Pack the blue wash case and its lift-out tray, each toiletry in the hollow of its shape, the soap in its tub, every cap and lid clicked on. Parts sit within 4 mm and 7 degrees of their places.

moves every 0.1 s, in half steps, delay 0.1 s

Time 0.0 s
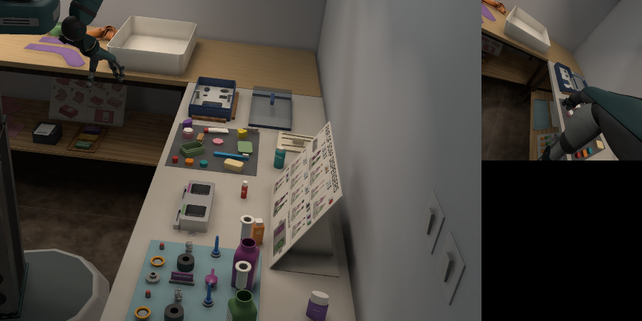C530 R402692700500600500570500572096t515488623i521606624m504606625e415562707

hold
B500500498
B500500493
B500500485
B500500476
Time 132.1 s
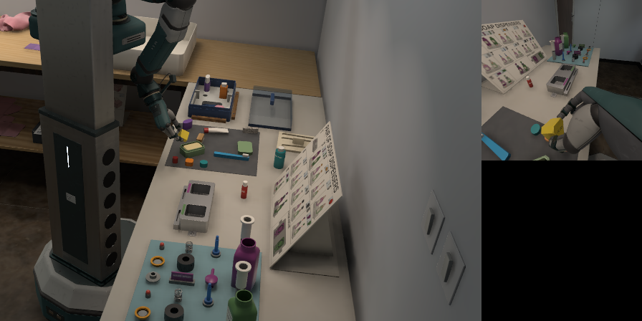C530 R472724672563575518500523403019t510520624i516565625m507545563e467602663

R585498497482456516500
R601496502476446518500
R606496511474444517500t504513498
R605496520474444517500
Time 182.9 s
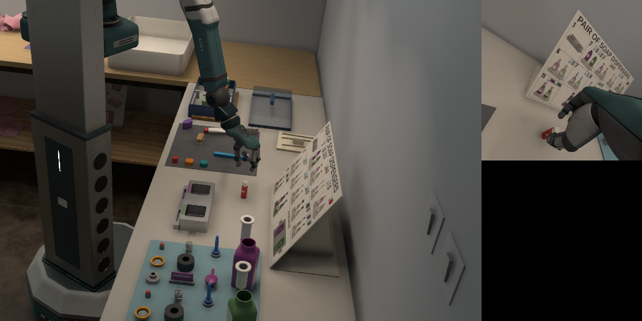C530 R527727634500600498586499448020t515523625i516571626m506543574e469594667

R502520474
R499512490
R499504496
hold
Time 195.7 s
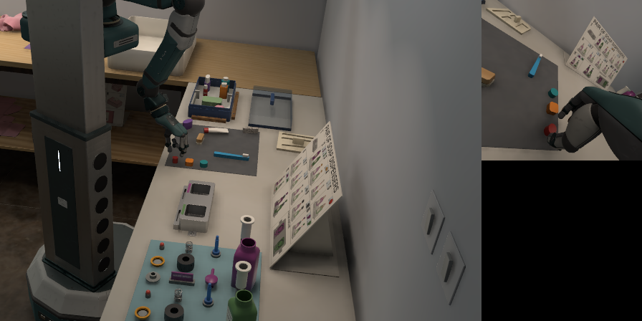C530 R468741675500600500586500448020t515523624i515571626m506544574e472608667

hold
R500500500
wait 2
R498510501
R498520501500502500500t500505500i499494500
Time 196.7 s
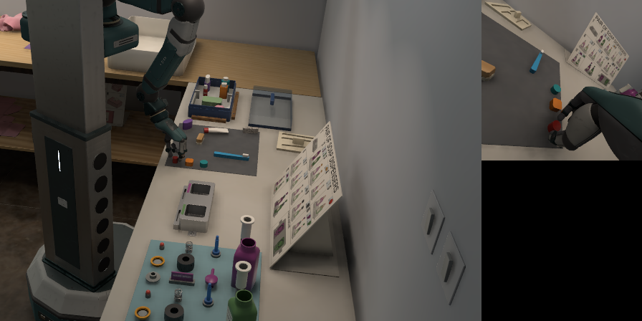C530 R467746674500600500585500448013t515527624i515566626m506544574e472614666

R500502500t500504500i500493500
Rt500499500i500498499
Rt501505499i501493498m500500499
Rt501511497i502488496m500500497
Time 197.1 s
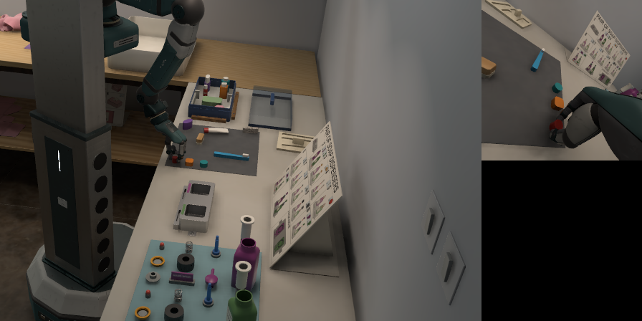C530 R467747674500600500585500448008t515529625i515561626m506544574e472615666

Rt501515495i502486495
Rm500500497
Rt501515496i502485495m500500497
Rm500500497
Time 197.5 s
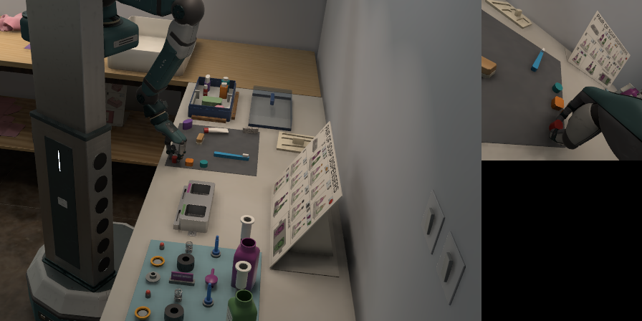C530 R467748674500600500585500448007t515530624i516559625m506544571e472615666

R500498500m500500497
R500488500
R500476500m500500497
R500458500
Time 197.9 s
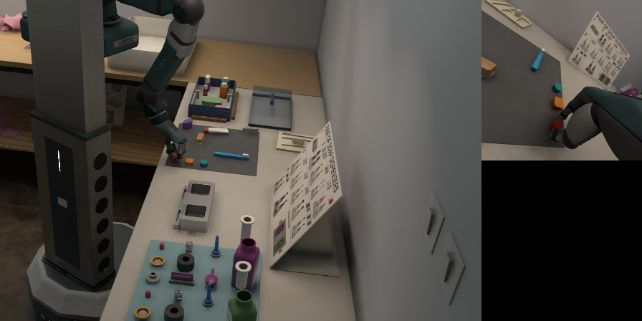C530 R467747674500600500585500448007t515530624i516559626m506544568e472614666

R500446500
R500458500m500500497
R500478500
R500492500
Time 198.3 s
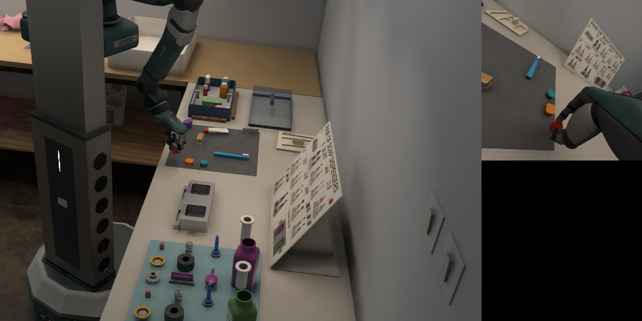C530 R467737674500600500585500448007t515530624i516559626m506544566e472604667

hold
hold
R502484512500496500500t502516495i503485494m500501499
R506466532500490500500
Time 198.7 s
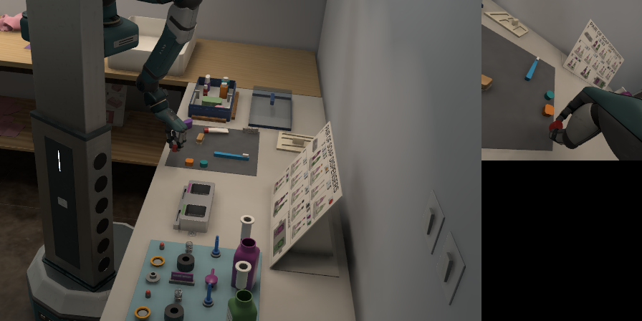C530 R467736674500600500585500448007t515530624i516559626m506544564e471603667

R511452568500476500500
R515446602500462500500
R519462622500454500500
R520484632502450499500
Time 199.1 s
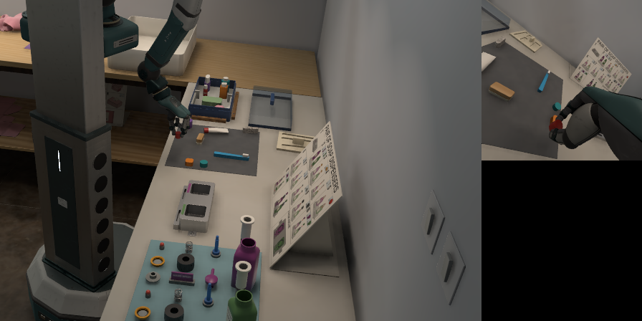C530 R469727687500600500593500463007t515530624i517559625m506545563e476594680

R521496636502448499500
R522498638502448499500
R520500638502450499500
R518500639502452499500
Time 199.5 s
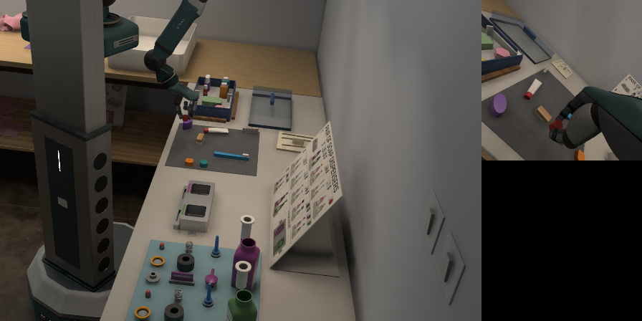C530 R473725714500600500600500500007t515530624i517559625m506545563e481591710

R520500638502454499500
R520500640502456499500
R518500641503460501500
R518500641503464501500
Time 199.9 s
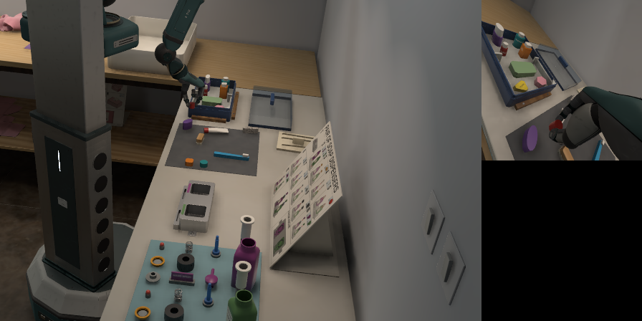C530 R478725742500600500594500533007t515530624i517559625m506545563e475587737

R518500639503468501500
R518500639502470499500
R518498639502472499500
R516500640502476499500
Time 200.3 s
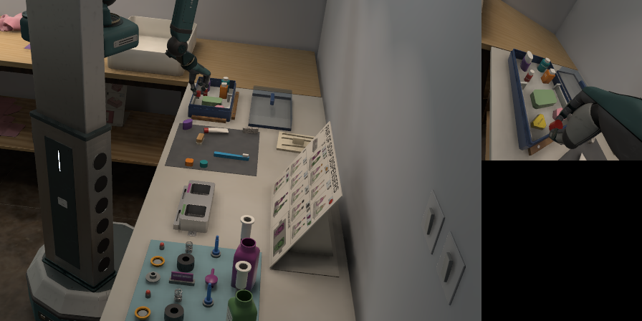C530 R482725771500600501584500555007t515530624i517559625m506545563e465584754

R517500635503478501500
R516500631500480500500t503517495
R514508613502484499500
R510518587502490499500
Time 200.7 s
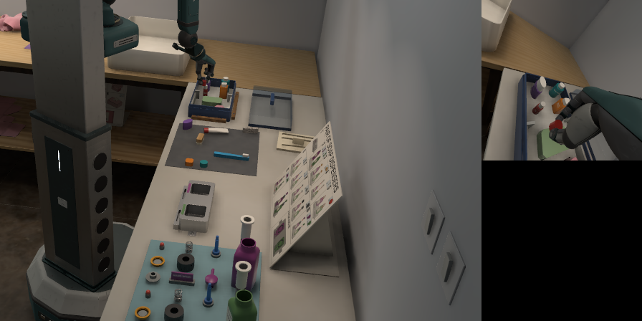C530 R486725799499600500573500568007t515530624i517559625m506545563e457586765

R505524551502494499500
R501520523
R498512507
hold
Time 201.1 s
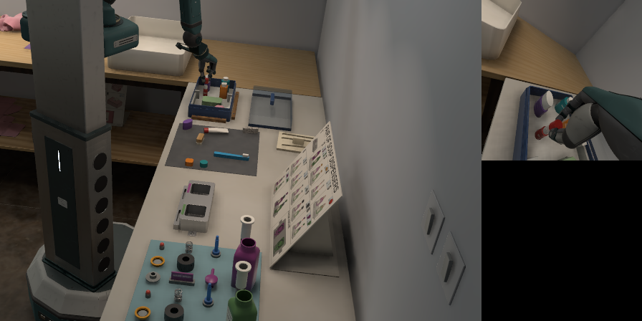C530 R488729812499600501569500572007t516530624i517559625m506545563e455592770

R500500500
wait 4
R500502500
R500506500497496499500
R500510500
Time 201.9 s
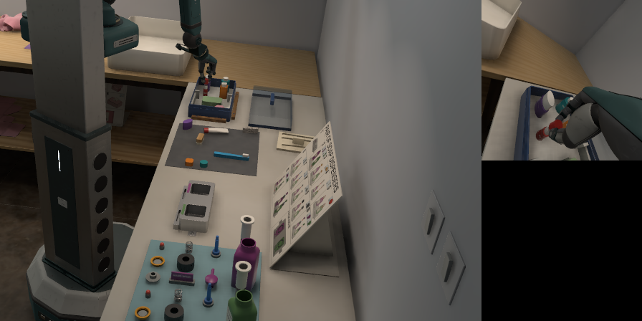C530 R487730812500600501569499572007t516530624i517559625m506545563e455592771

R500510500
R500510500
R499512498
R499512498
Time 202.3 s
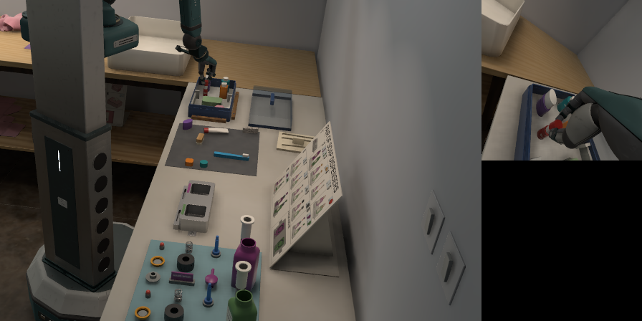C530 R487732812500600500568500573007t516530624i517559625m506545563e455594771

R500510500
R500510500
R500512500
R500512500
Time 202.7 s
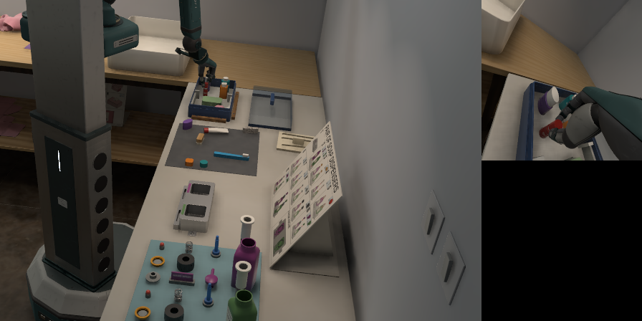C530 R487734812500600500568500573007t516530624i517559625m506545563e456596772

R500510500
R500512500
R500516500
R499518498
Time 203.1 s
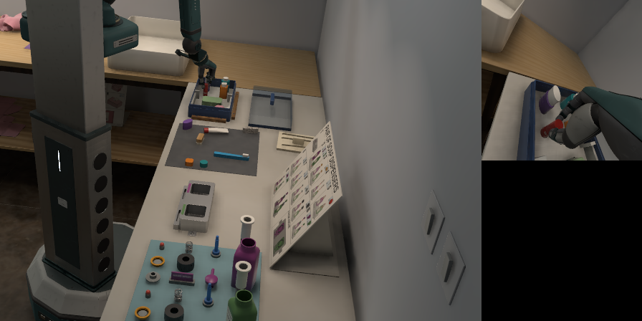C530 R487736812500600501568499573007t516530624i517559625m506545563e456598772

R499520498
R499514498
hold
hold
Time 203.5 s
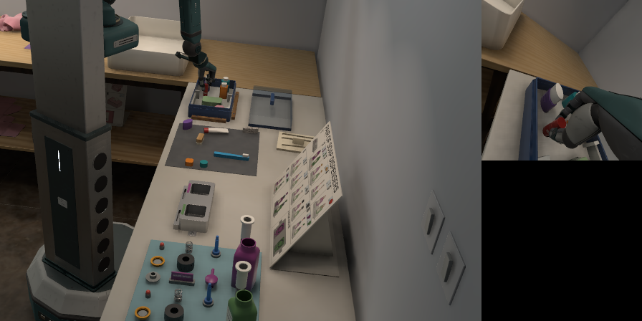C530 R487738812500600500568500573005t516532624i517557625m506545563e456600772

R500498500
R500490500
R500488500
R500486500t501511497i501489497
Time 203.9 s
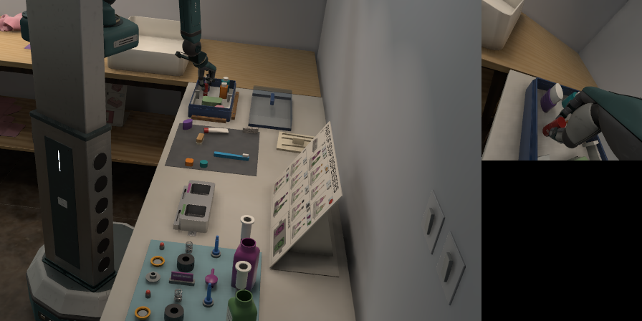C530 R487738812500600500568500573006t516532624i517559625m506545563e456599772

Rt500504499i500496499
Rt500499500i500500499
Rt500497500i500502499
Rt500496500i500504500
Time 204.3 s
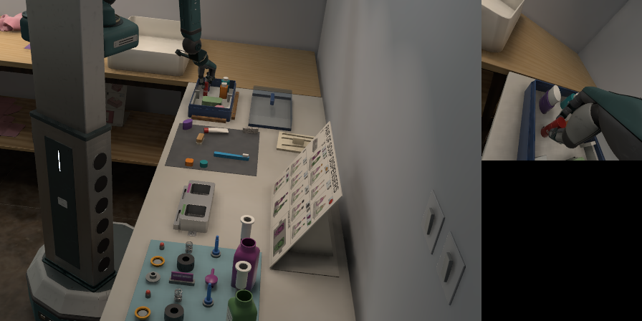C530 R487736812500600500568500573008t516530624i516561626m506545563e456598772

Rt500494500i500508500m500498503
Ri499507500m500499504
Rt499498500m500499507
Ri499501500m500500506
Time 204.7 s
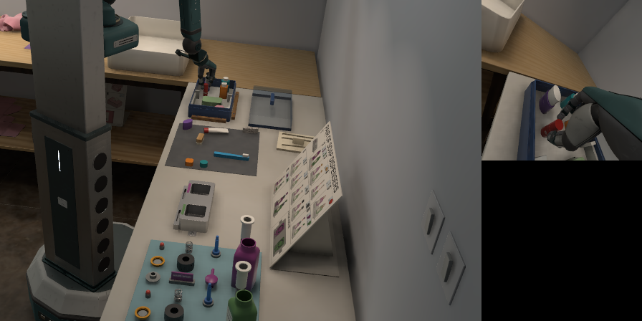C530 R487736812500600500568500573016t516524624i516567625m506544565e456598772

Rm500500506
Rt500501500m500500505
Rm500500502
Rm500500502
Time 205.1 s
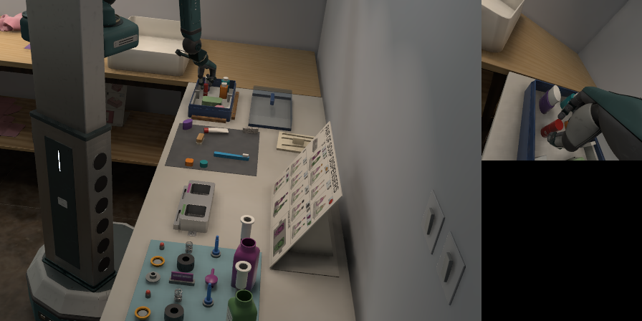C530 R487736812500600500568500573017t515524624i515569625m506544572e456598772

R499496498
R501484496
R502470487500502500500
R508460458501510502500
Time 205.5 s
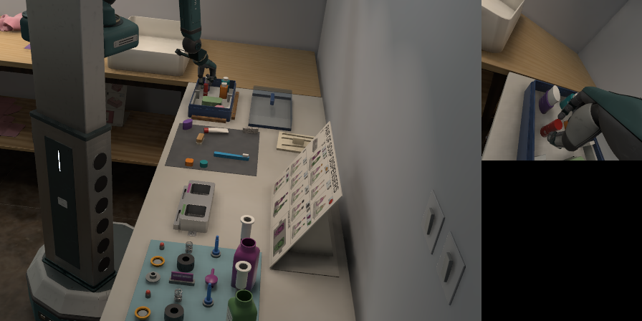C530 R487734811500600500568500573016t515525624i515569625m507543574e456596771

R512458423501518502500t500494500i500506500
R512472391503524501500t500493500
R511490373503528501500
R505500367503532503500i500502500
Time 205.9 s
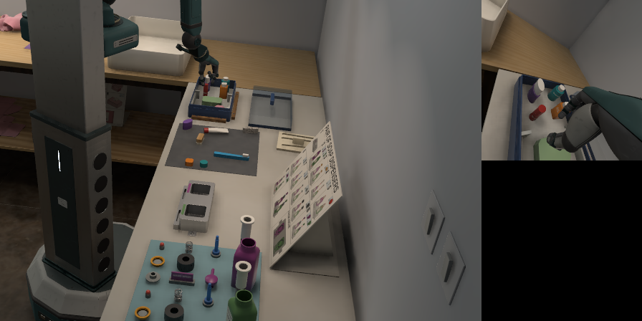C530 R489727797499600502576499565023t515521624i515573625m507544574e459587764

R500500364503532503500
R493500364503534501500
R490502361503536501500
R487502362503540503500
